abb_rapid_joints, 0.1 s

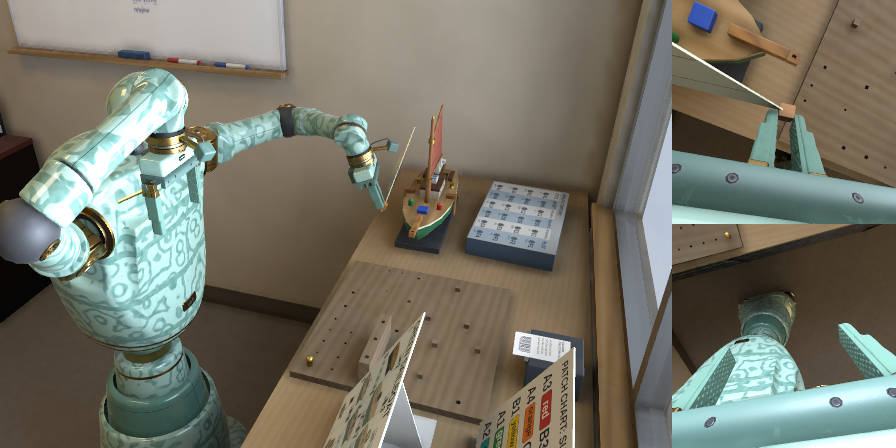R joints 148 47 -86 112 -97 144 -160, 303 -199 1278, 0 0 -100, 0 -100 0, 110. L joints 91 71 -73 110 -138 104 16, 517 385 1035, 36 7 -93, 18 -98 0, 15. Torso joints 305. Base. Camera 879 -1007 1800, -28 82 -50, 95 32 -1
T_ROB_R: MoveAbsJ [148.4,46.8,-86.4,112.4,-97.1,143.6,-160.3], vmax, fine, tool0;
T_ROB_R: g_MoveTo 110.0;
T_ROB_L: MoveAbsJ [91.4,70.6,-73.0,110.1,-137.9,104.3,15.9], vmax, fine, tool0;
T_ROB_L: g_MoveTo 14.8;
Set_torso [304.6];
Set_base [0.0,0.0,0.0];

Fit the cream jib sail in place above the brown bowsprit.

T_ROB_L: MoveAbsJ [86.0,72.0,-71.5,110.7,-139.8,90.9,19.1], vmax, fine, tool0;
T_ROB_L: g_MoveTo 0.0;
Set_base [-0.2,0.0,0.0];
